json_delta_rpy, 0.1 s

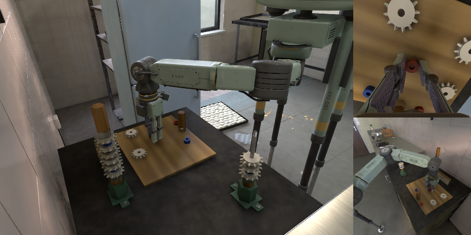R 701 -239 41, 0 0 -100, 6 -100 0, 23. Base. Camera 1101 343 525, -57 -64 -51, -73 69 -5

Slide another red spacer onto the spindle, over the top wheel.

{"arm": {"position": {"x": -1.0, "y": 4.7, "z": 19.0}, "grip": 0.15}}
